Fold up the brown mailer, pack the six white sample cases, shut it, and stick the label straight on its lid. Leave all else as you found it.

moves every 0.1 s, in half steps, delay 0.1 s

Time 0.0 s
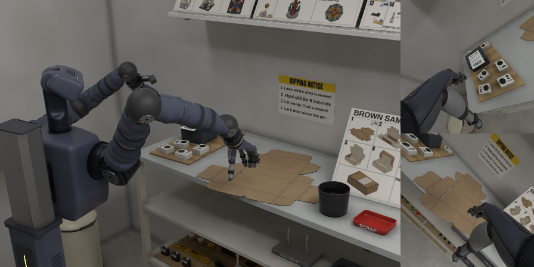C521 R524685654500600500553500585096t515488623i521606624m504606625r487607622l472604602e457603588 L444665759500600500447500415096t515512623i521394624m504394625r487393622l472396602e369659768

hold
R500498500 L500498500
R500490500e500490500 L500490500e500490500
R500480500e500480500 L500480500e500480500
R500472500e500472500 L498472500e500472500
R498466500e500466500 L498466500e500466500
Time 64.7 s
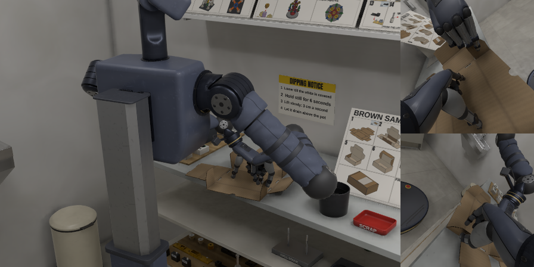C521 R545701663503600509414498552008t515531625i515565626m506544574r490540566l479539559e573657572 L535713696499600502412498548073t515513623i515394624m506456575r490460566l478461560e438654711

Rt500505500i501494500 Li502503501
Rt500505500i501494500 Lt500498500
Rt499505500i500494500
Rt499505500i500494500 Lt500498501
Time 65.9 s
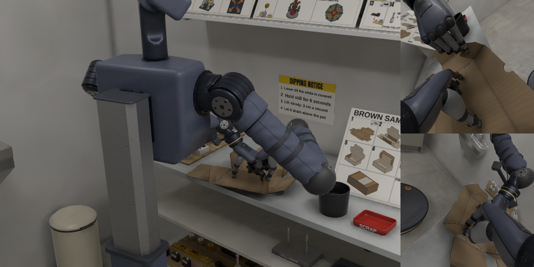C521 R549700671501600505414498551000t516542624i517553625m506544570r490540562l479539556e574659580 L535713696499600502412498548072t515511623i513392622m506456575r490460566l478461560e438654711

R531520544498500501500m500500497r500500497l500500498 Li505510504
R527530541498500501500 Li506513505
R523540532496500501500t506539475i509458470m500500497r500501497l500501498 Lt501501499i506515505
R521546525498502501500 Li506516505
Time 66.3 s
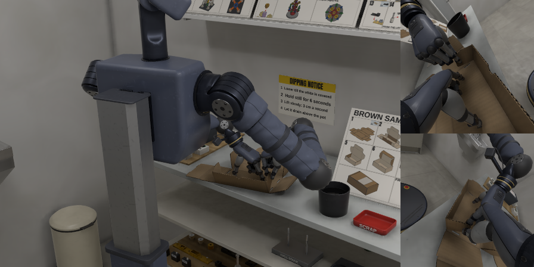C521 R554704679499600502414498551000t514543623i517553626m506544566r490540559l479540554e574660590 L536713696499600502412498547072t515511623i513393623m506456575r490460566l478461560e438654711

R510524509 Lt501500499
R498492489500500498500t509539475m500501498r499501499l500501499 Lt501498500
R489476475503500497500 Lt501496501i506516504
R485474470505500497500 Lt500496501
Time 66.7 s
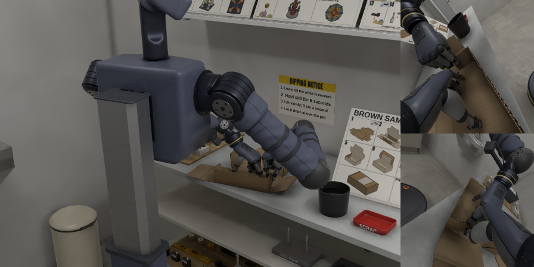C521 R554704680499600502414498552000t513543623i517554626m506544564r490541557l478541552e573661592 L536713696500600502412499547072t516511622i514393623m506456575r490460566l478461560e438654711

R489484477t509538476i510457470r500502499l500501499
R496494489
hold
Lt499498501i506515505
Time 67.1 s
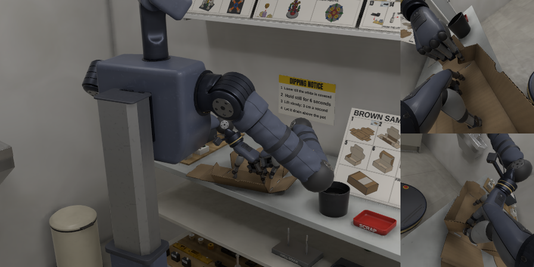C521 R552701676500600504415498552000t513544623i516554626m506545563r490543556l478542551e574660586 L536713696499600502412499547070t516510622i515394623m506456575r490460566l478461560e438654711

hold
hold
Li506515504
R501494502t507528486i507467482
R503472503t502508497i502489496e503498507
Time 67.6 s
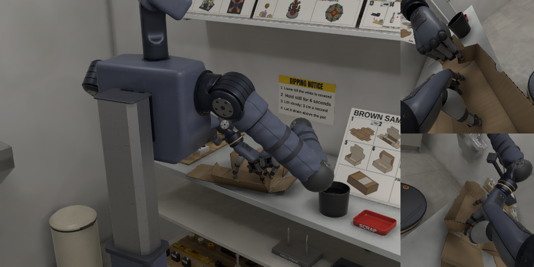C521 R552701676500600504415498552000t513544623i516554626m506545563r490543556l478542551e574659586 L536713696499600502412498547069t516509623i515394624m506456575r490460566l478461560e438654711

R506448508t500499500i500501500
R515442524502500499500t499499499i500503500 Lt498499500
R529458544t499497499i499506500m500500501
R543480570502500499500t500487501i498512500m500500502r500499502l500499501
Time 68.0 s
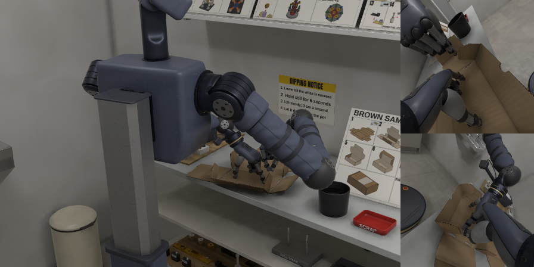C521 R554693678500600504414498552000t513543623i517554626m506545563r490543556l478542551e575658589 L536713696499600502412499547069t516509623i515394623m506456575r490460566l478461560e438654711

R557492589503500497500t501484502i499513500m500499507r500498506l500498503
R560500594503500497500i499510500m500499504r500499504l500498505
R554508587505500497500t502493501m500498505r500499506l501499503
R539524563t501497500m500499504r500499505l501498503
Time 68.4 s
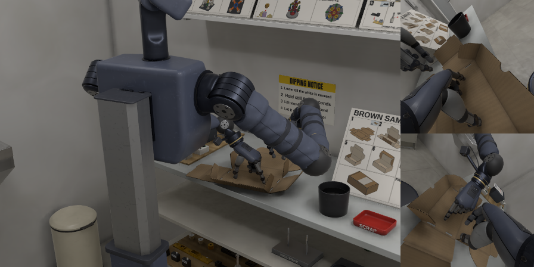C521 R564690695502600506414498552013t514528624i515568626m507544568r490541560l478540554e576655607 L536713696499600502412499547069t515509623i515394623m506456575r490460566l478461560e438654711

R524540537l501498503 Lt499499500
R513554515t500499500m500500502
R507556506t500499500m500501502r500500501
R502536500l500501501
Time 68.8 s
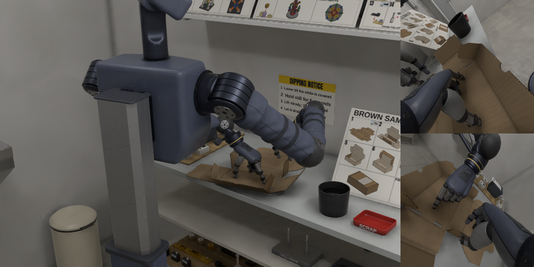C521 R570697705502600508414498552016t515525624i515570626m507543572r490540565l479538558e574655616 L536713696499600502412499547069t515509623i515394623m506456575r490460566l478461560e438654711

R502512500
Rl500501501
hold
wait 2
R500502502
